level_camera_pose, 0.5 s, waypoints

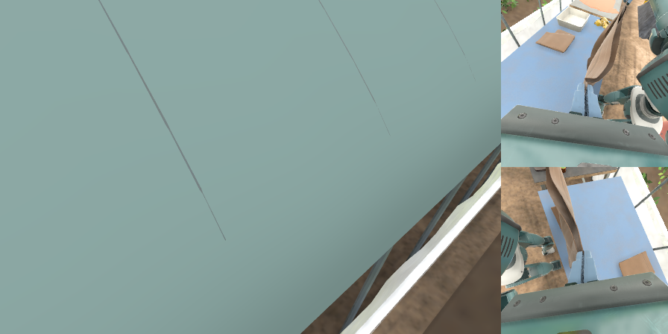R 33 586 1381, 57 82 6, 48 -27 -83, 2. L 327 634 1576, -52 57 -63, -76 2 65, 3. Base. Camera 1065, 1 66 75, 100 -2 0
R508647595557582506548473417002 L582659644448557437424502565003 B500500500

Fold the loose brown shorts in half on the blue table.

R520654599557582506548473417000 L590662645448558437424502565000
